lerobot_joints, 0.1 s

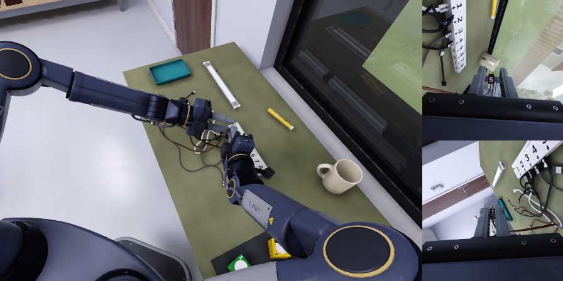R joints 47 44 29 118 134 37 89, 566 -237 133, 88 37 -30, -38 18 -91, 9. L joints -5 74 27 76 81 20 143, 586 -217 130, 29 -91 -30, 39 -18 90, 24. Torso joints 522. Camera 164 -292 702, 52 16 -84, 33 -94 3
{"right_j1.pos": 47.3, "right_j2.pos": 43.8, "right_j3.pos": 29.2, "right_j4.pos": 117.7, "right_j5.pos": 134.0, "right_j6.pos": 36.7, "right_j7.pos": 89.2, "right_grip.pos": 8, "left_j1.pos": -4.8, "left_j2.pos": 73.6, "left_j3.pos": 26.9, "left_j4.pos": 76.1, "left_j5.pos": 80.6, "left_j6.pos": 20.3, "left_j7.pos": 143.3, "left_grip.pos": 22, "t1.pos": 522.1}

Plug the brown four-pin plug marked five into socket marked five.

{"right_j1.pos": 47.3, "right_j2.pos": 43.7, "right_j3.pos": 29.2, "right_j4.pos": 117.7, "right_j5.pos": 134.0, "right_j6.pos": 36.7, "right_j7.pos": 89.3, "right_grip.pos": 0, "left_j1.pos": -2.7, "left_j2.pos": 70.9, "left_j3.pos": 27.0, "left_j4.pos": 79.8, "left_j5.pos": 80.6, "left_j6.pos": 20.5, "left_j7.pos": 142.0, "left_grip.pos": 22, "t1.pos": 522.2}
